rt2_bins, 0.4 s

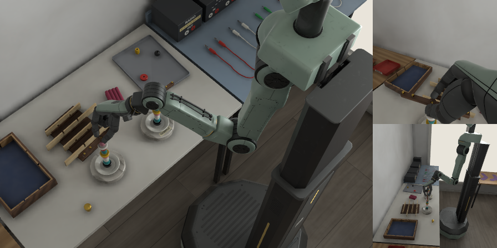R 456 359 242, -7 53 -85, 99 14 0, 7, tips 21 37 149, 21 72 150, 8 53 81, -13 50 72. Base. Camera -325 785 1726, 35 -38 -85, -71 -70 2

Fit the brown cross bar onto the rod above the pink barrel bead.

0 128 128 122 128 128 128 255 128 128 128 128 128 128 128 128 128 128 128 128 128 128 128
